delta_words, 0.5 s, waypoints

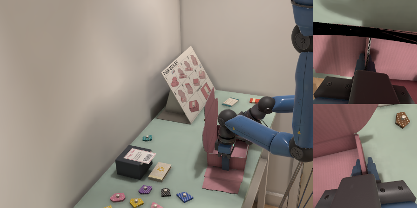R 292 928 1490, -60 75 27, 37 -4 93, 17. L 232 949 1270, 0 100 0, 39 0 92, 6. Base. Camera 964, -3 45 89, 100 6 0

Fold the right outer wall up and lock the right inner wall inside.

R right 4 down 26 away 9 cw 2 tipright 1 close 5 L right 1 down 8 near 1 tipaway 0 close 6 B500500500
